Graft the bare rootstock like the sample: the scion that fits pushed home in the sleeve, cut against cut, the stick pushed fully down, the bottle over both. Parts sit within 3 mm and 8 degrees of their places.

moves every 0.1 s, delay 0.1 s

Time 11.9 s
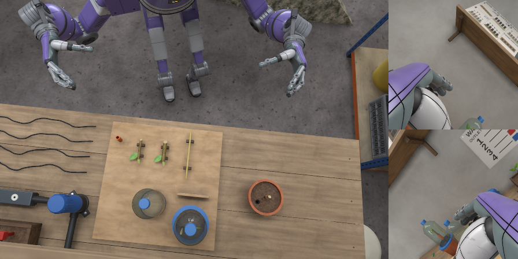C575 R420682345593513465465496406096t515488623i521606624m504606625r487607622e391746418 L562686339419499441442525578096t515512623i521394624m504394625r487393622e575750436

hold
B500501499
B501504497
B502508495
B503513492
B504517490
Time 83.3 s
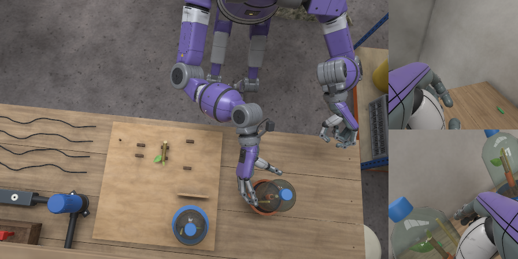C575 R556710260566544439432500427096t515487623i521606624m504606626r487607621e498725357 L608709292464558426410500544010t517471606i518436608m506456574r490460566e646735368

R510507491
R505503495
R502501498
hold
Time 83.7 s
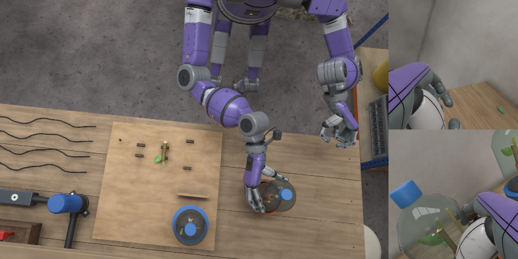C575 R561713255566544439432500427096t515487623i521606624m504606626r487607621e502724356 L608709292464558426410500544010t517471606i518436608m506456574r490460566e646735369

hold
Rt500503501i500497501m500497500r500497500
Rt500505502i500495502m500495500r500495500
Rr500495500
Rt500499500i500498501m500496500r500495500
Ri500501500m500496500r500495500
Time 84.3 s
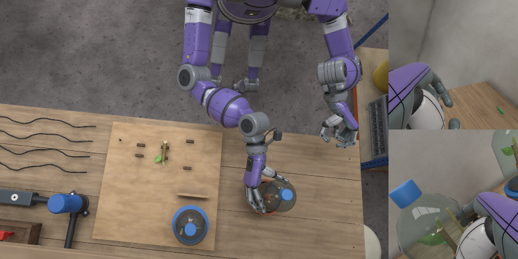C575 R561713255566544439432500427096t515491624i521603625m504602626r487602621e502724356 L608709292464557426410500544010t517471606i518436608m506456574r490460566e646735369

Rm500496500r500495500
Rm500496500r500495500
Rm500495500r500495500
Rm500495500r500495500
Rm500495500r500495500
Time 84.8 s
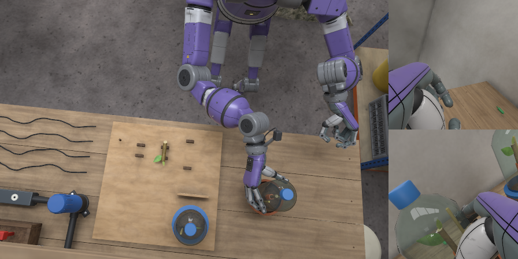C575 R561713255566544439432500427096t515488623i521602625m504597625r488595621e502724356 L608709292464557426410500544010t517471606i518436608m506456574r490460566e646735369

Rt500508502i499500500m501500500r500502500
Rt500513503i500497501m500499500
Rt500512503
Rt500507502m500496500r500499500
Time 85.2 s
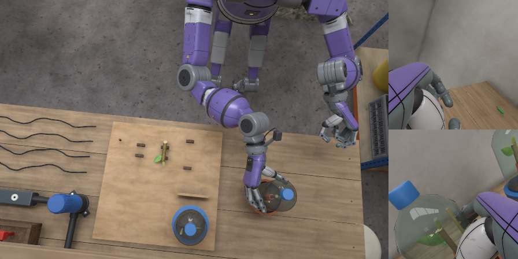C575 R561713255566544439432500427091t515493624i521602626m504596625r488594621e502724356 L608709292464557426410500544010t517471606i518436608m506456574r490460566e646735369

hold
hold
Rt499506501m500495500
hold
R500499500t499504500m500496500
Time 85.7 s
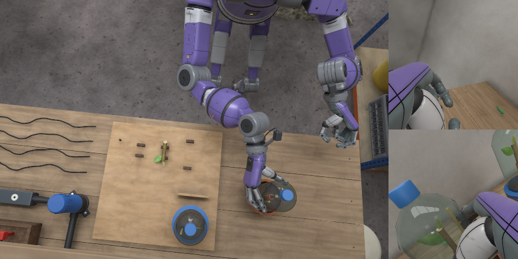C575 R561713255566544439432500427089t516494625i521601626m504596625r488594621e502724356 L608709292464557426410500544010t517471606i518436608m506456574r490460566e646735369

R500498500i500499500m500497500
R499497500
R498497500i500499500m500497500r500499500
R497497499t501504501
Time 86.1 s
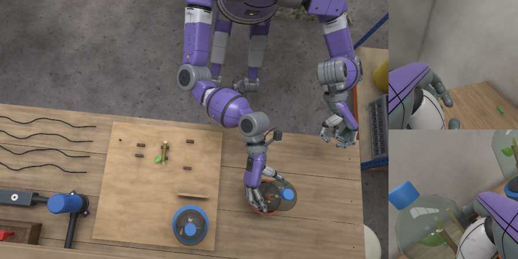C575 R561712255566544439432500427086t514495624i521599626m504594625r488594621e502723355 L608709292464557426410500544010t517471606i518436608m506456574r490460566e646735369

Ri500502500
R499499500
hold
hold
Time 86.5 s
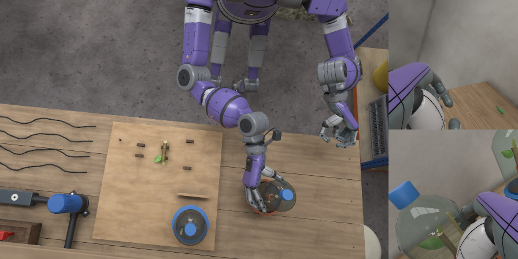C575 R560711255566544439432500427085t515496625i521599626m504594625r488593621e502723355 L608709292464557426410500544010t517471606i518436608m506456574r490460566e646735369

hold
hold
R499501499
R499502499i500499500r500499500
R498503499500500499500
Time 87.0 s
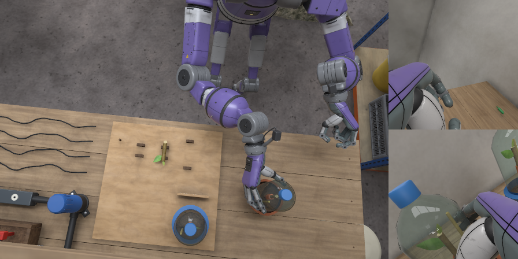C575 R560712255566544439432500427085t515496625i521600626m504594625r488593621e502723355 L608709292464557426410500544010t517471606i518436608m506456574r490460566e646735369

R499504499
R499504499
R500503500
hold
